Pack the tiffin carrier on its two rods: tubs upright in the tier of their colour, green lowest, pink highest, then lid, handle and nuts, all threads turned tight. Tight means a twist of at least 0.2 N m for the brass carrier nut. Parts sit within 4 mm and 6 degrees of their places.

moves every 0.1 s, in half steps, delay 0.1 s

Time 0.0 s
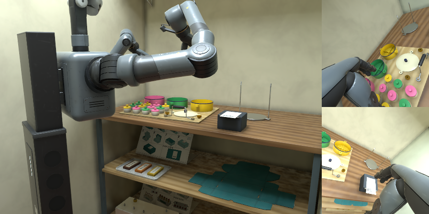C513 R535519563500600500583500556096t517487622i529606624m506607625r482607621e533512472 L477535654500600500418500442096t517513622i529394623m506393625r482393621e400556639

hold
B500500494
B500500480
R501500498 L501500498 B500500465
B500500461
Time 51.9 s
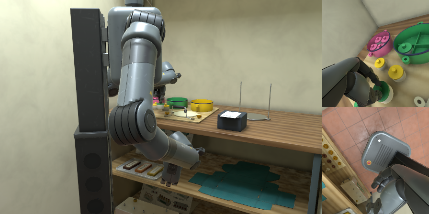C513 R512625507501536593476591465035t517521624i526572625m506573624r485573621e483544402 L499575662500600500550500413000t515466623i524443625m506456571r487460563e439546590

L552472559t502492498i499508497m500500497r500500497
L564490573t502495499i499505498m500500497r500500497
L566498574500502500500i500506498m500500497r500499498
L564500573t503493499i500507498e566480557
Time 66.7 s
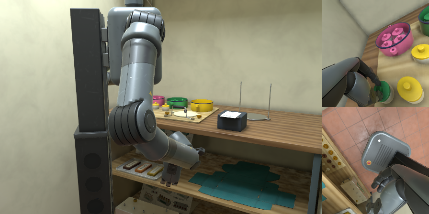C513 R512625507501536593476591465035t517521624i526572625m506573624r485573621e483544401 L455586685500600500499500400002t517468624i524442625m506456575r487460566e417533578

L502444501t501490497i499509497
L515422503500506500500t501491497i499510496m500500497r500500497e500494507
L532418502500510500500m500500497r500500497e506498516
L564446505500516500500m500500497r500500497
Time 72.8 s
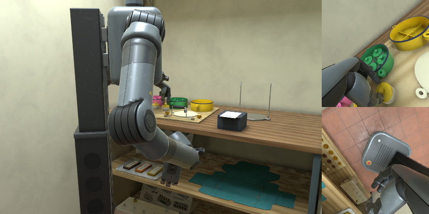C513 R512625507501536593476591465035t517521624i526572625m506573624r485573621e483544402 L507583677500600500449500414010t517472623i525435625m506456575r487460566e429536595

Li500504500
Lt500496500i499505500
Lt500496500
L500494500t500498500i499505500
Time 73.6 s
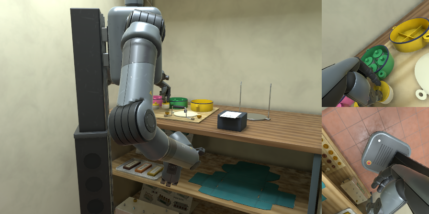C513 R512625507501536593476591465035t517521624i526572625m506573624r485573621e483544402 L508578677500600500449500414000t516466624i524442625m506456574r487460565e429534597

L568448517500502500500t502489497i499510497m500500497r500500497e541486554
L598482523t503490497m500500497r500500497e568500560
L607498527500502500500i499510496m500500497
L610498526502504501500m500500497r500500497
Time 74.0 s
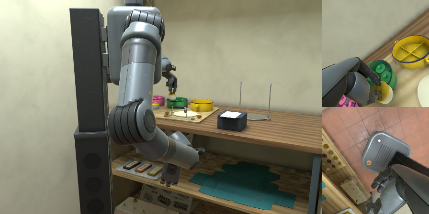C513 R512625507501536593476591465035t517521624i526572625m506573624r485573621e483544402 L524569681501600499448500414000t515465623i524442625m506456570r487460561e441533609

L609498525
L607496524501504498500m500500497r500499497
L604498522501504498500
L595500521t504490497m500500497
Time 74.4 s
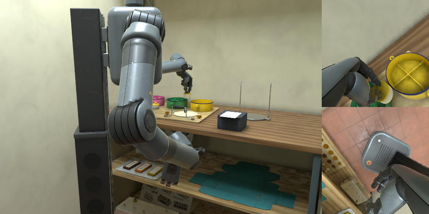C513 R512625507501536593476591465035t517521624i526572625m506573624r485573621e483544402 L548568687500600499446500416000t515465623i524443625m506456566r487459558e462532618

L571500517m500499498r500499499
L545498509501502498500
L519498503
L504498501
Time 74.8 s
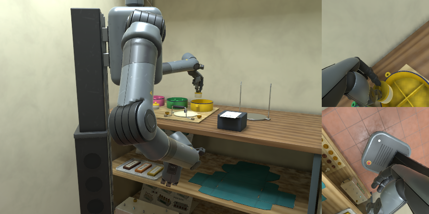C513 R512625507501536593476591465035t517521624i526572625m506573624r485573621e483544402 L562568691500600499445500416000t516465623i524442625m506455564r487458557e473530621

hold
hold
hold
hold
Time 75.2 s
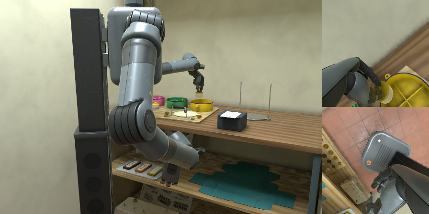C513 R512625507501536593476591465035t517521624i526572625m506573624r485573621e483544402 L562568691501600500445500416000t516465623i524442625m506455564r487458557e473530621

L499500497
hold
hold
hold
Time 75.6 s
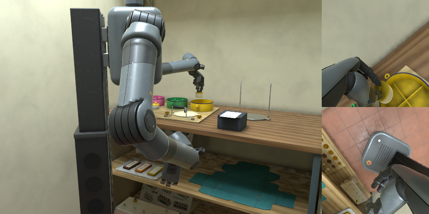C513 R512625507501536593476591465035t517521624i526572625m506573624r485573621e483544402 L562568690501600500445500416000t516465623i524442625m506455564r487458557e473531620

L501524498
L501548498
L502562497e504512491
L504564498
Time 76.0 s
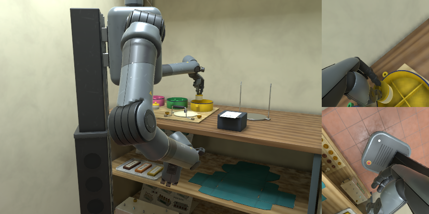C513 R512625507501536593476591465035t517521624i526572625m506573624r485573621e483544402 L562577690501600499445500417000t516465623i524442625m506455564r487458557e474533619

L501552498
L501534498
L500514500
L498504499
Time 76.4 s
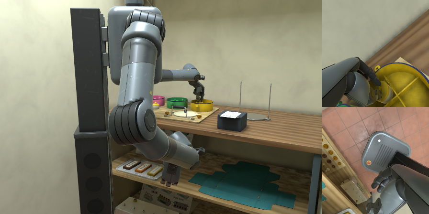C513 R512625507501536593476591465035t517521624i526572625m506573624r485573621e483544402 L563585690501600499445500416000t516465623i524442625m506455564r487458557e475535617

L498500499
hold
hold
hold
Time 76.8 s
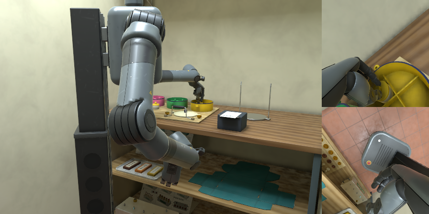C513 R512625507501536593476591465035t517521624i526572625m506573624r485573621e483544402 L562585690501600500445500416000t516465623i524442625m506455564r487458557e475535617

Lt502495499i500505499
Lt500499500i500501500
Lt500501500i500499500
Lt500501500i500499500
Lt500502500i500498500
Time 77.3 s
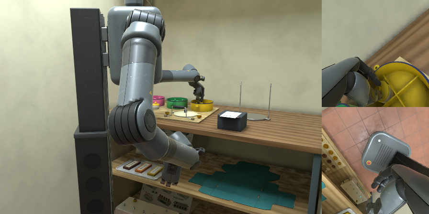C513 R512625507501536593476591465035t517521624i526572625m506573624r485573621e483544402 L562585690501600500445500416002t516467624i525441625m506455564r487458557e475535617

Lt500503500i500497500
Lt501505500i501495500m500501504r500501504
Lm500500506r500501505
Lm500500506r500501505
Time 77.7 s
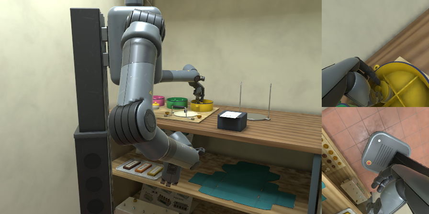C513 R512625507501536593476591465035t517521624i526572625m506573624r485573621e483544402 L562585690501600500445500416009t516471624i525436625m506456567r487459560e475535617

Lm500500506r500501506
L500484500m500500505
L497458501
L473448501m500500502
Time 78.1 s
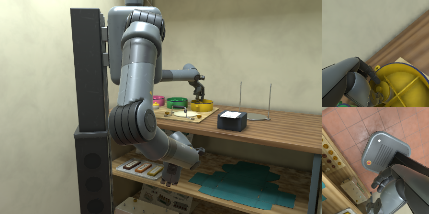C513 R512625507501536593476591465035t517521624i526572625m506573624r485573621e483544402 L562581690501600500445500416010t516472624i525435625m506456574r487460566e474534618

L434462501500498500500r500500501
L406478504
L396492504499498502500
L393500505499498502500
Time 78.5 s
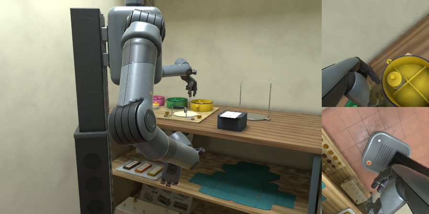C513 R512625507501536593476591465035t517521624i526572625m506573624r485573621e483544402 L544575690501600500446500416010t516472624i525435625m506456575r487460567e458532617

L393502505
L393502505500498500500
L393500505
L394500503499498502500
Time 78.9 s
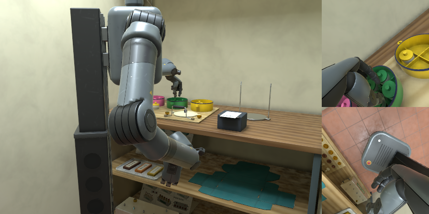C513 R512625507500536593476591465035t517521624i526572625m506573624r485573621e483544402 L518575691500600501447501415010t516472624i525435625m506456575r487460567e440531610

L394500503499498502500e433480467
L393502505e436478466
L393502505500498500500e443480464
L394502503
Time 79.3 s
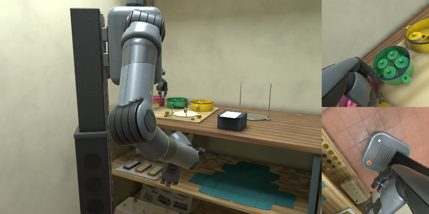C513 R512625507501536593476591465035t517521624i526572625m506573624r485573621e483544402 L497575692500600501448501415010t516472624i525435625m506456575r487460567e426527602

L394506503500498500500
L416518503
L450538502499498502500
L477540501
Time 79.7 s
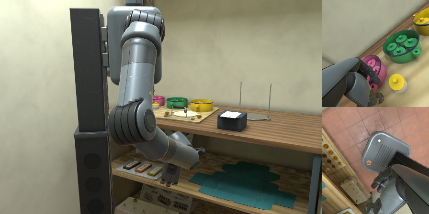C513 R512625507501536593476591465035t517521624i526572625m506573624r485573621e483544402 L479580692500600501449500414010t516472624i525435625m506456575r487460567e420525595

L494522501
hold
hold
hold
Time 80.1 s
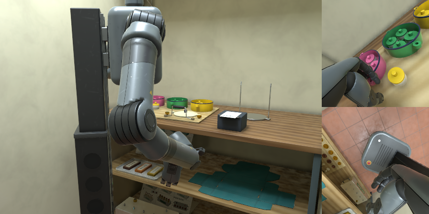C513 R512625507501536593476591465035t517521624i526572625m506573624r485573621e483544402 L478582693500600500449500414010t516472624i525435625m506456575r487460567e420526595

hold
L517492497
L533486494
L547490491
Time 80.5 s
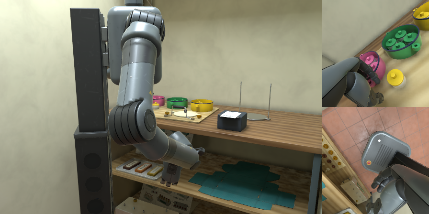C513 R512625507501536593476591465035t517521624i526572625m506573624r485573621e483544402 L481581692500600500449500414010t516472624i525435625m506456575r487460567e421526595

L556498489
L547506491
L532514495
L514510497499500497500
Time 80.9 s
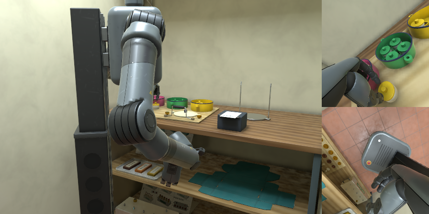C513 R512625507501536593476591465035t517521624i526572625m506573624r485573621e483544402 L491582690499600500449500414010t516472624i525435625m506456575r487460567e425529598

hold
hold
hold
L500514500t500497500i499504500
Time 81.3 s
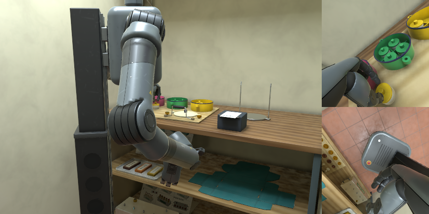C513 R512625507501536593476591465035t517521624i526572625m506573624r485573621e483544402 L492583690501600500449501414010t516472624i525435625m506456575r487460567e425530597

L500526500501500503500t500495500i499506500
L500518500t500495500i499506500
Lt500495500i499506500
Lt500495500i499506500
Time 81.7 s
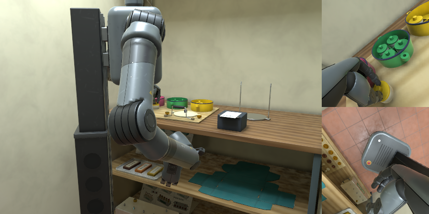C513 R512625507501536593476591465035t517521624i526572625m506573624r485573621e483544402 L492586690500600500449500414002t516467624i525441626m506456575r487460567e426531597

L498494499t501498500i500503499
L498470499t501495498i499507497m500500499r500500499
L503444499t502490496i499510495m500500497r500500497
L519424496500502500500t501489496i499511495
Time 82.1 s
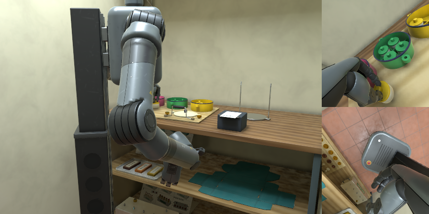C513 R512625507501536593476591465035t517521624i526572625m506573624r485573621e483544402 L492580690500600501449500414001t516467624i524443625m506456574r487460566e424529598

L538420490t502488497i499511496m500500497r500500497
L569448484m500500497r500500497
L597482479t503489497m500500497r500500497e537506535
L609498475500502500500m500500497r500500497
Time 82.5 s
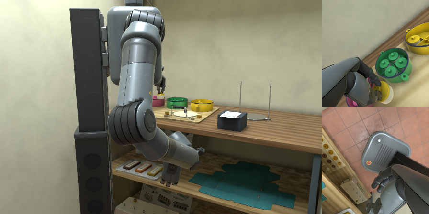C513 R512625507501536593476591465035t517521624i526572625m506573624r485573621e483544402 L506569686500600500449500414000t515466623i524443625m506456570r487460562e428527603

L609500475
L608500472500502500500m500500497r500499497
L606500473500502500500
L607500474t504490497m500500497r500499498
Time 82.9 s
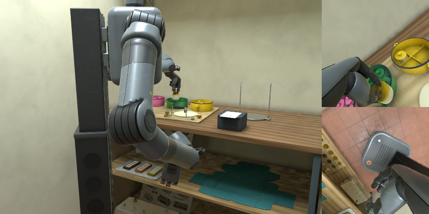C513 R512625507501536593476591465035t517521624i526572625m506573624r485573621e483544402 L530569681499600500448500415000t515466623i524443625m506456566r487459558e442531611

L609500475500502500500e572506532
L607500474e575502529
L606500473501502498500m500499498r500499499
L597500474
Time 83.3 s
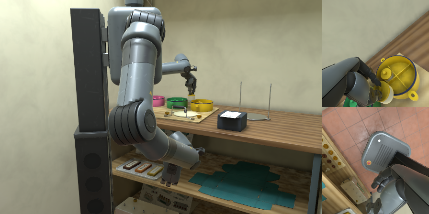C513 R512625507501537593476591465035t517521624i526572625m506573624r485573621e483544402 L554569675499600500447500415000t516466623i524443625m506456564r487458557e459532617

L585498478501502498500
L561498485
L534498492500502500500
L513500495
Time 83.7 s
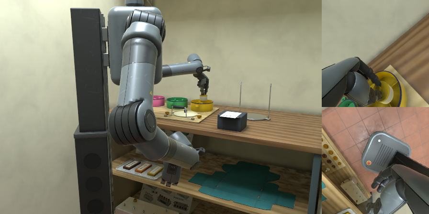C513 R512625507501536593476591465035t517521624i526572625m506573624r485573621e483544402 L568569672499600500446500416000t516466623i524443625m506455563r487458557e471533619

hold
hold
L500498500
L500502500
L501522498
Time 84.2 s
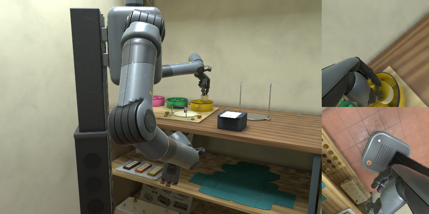C513 R512625507501536593476591465035t517521624i526572625m506573624r485573621e483544402 L568569672500600500446500416000t516466623i524443625m506455563r487458557e471533618

L501544498
L501556498
L500560500
L501548498
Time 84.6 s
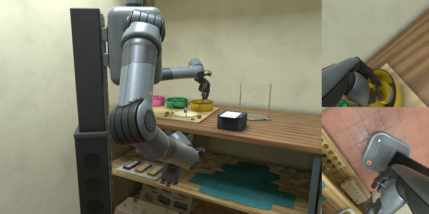C513 R512625507501536593476591465035t517521624i526572625m506573624r485573621e483544402 L568579672499600500446500416000t516466623i524443625m506455563r487458557e471536616

L501530498
L501514498
hold
hold
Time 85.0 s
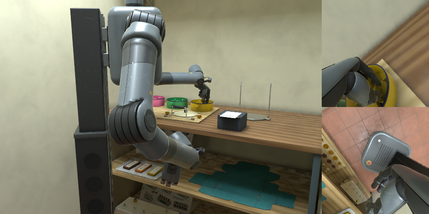C513 R512625507501536593476591465035t517521624i526572625m506573624r485573621e483544402 L568585672500600500445500416000t516466623i524443625m506455563r487458557e472538615

Lt502492498i499509497
Lt501497499i500503499
Lt500501500i500499500
Lt500501500i500499500
Lt500502500i500498500
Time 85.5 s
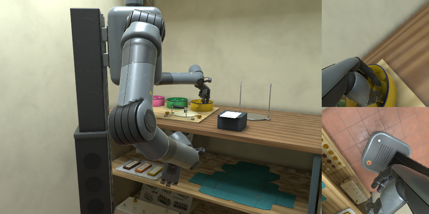C513 R512625507501536593476591465035t517521624i526572625m506573624r485573621e483544402 L568585672500600500446500416003t516468624i525441625m506455563r487458557e472538615

Lt500502500i500498500
Lt501505500i501494500m500501502r500501502
Lt501504500m500501506r500501505
Lt501502500m500500507r500502506
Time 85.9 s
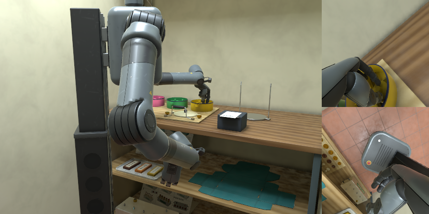C513 R512625507501536593476591465035t517521624i526572625m506573624r485573621e483544402 L568585672500600500446500416009t516472624i525436625m506456565r487459559e472538615

Lm500500506r500501506
L499494502m500500506r500500505
L497470501e492486512
L487448501500498500500m500500503r500500502
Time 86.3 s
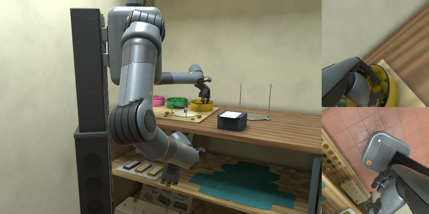C513 R512625507501536593476591465035t517521624i526572625m506573624r485573621e483544402 L568583672500600500446500416010t517472623i525435625m506456573r487459565e471536616

L453454502500492500500
L415474505500486500500m500500501
L395488506500482500500
L389496507497482501500
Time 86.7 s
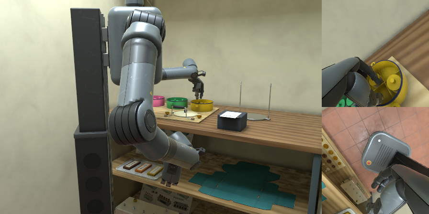C513 R512625507501536593476591465035t517521624i526572625m506573624r485573621e483544402 L552575672500600501454501411010t517472623i525435625m506456575r487460566e458535615

L389502507497482501500
L391502508500482500500
L391502508500482500500
L392502506499482502500e429488462
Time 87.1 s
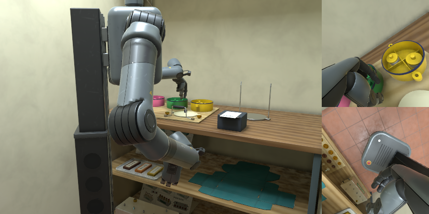C513 R512625507500536593476591465035t517521624i526572625m506573624r485573621e483544402 L525575674501600500468500405010t517472624i525435625m506456575r487460566e440535606

L391502508499482502500e433486460
L391502508499482502500e437488455
L392502506499482502500e442488451
L392502506500482500500e447486450
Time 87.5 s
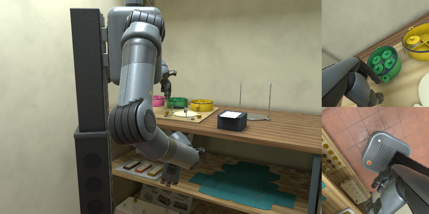C513 R512625507501536593476591465035t517521624i526572625m506573624r485573621e483544402 L504576675500600500479500402010t517472624i525435625m506456575r487460566e426532596

L389502507500482500500e450486449
L392502506500482500500e456486451
L395504506500482500500e466490450
L401510508499482502500e485512447
